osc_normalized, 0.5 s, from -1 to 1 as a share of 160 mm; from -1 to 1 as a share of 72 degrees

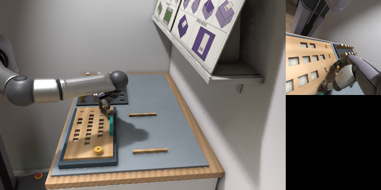R 475 -266 52, 0 0 -100, -34 94 0, 26, tips 12 11 104, 13 62 105, 5 37 62, -8 34 55. Base. Camera 390 -1061 552, 26 84 -47, 96 -28 3

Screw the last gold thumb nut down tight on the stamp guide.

[-0.013, 0.246, -0.002, 0.000, 0.000, 0.000, 0.31, 0.000, 0.000, 0.000, -0.006, 0.023, 0.000, 0.000, 0.000, 0.000, 0.000, 0.000, 0.000, 0.000, 0.000, 0.000]
